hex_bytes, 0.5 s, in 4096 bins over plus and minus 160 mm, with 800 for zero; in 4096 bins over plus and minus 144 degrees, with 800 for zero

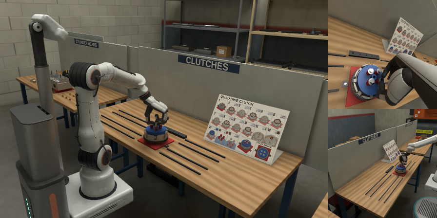R -34 636 1373, -8 100 -3, 98 8 19, 4, tips 24 48 155, 25 85 157, 9 62 105, -14 57 94, -30 55 84. Base. Camera 755, 1 36 93, 100 -2 0

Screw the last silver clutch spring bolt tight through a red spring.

80580C80E7C07F9713FF081284A7D481D79D7CC8017FF7E68018087E58048087E6800800800
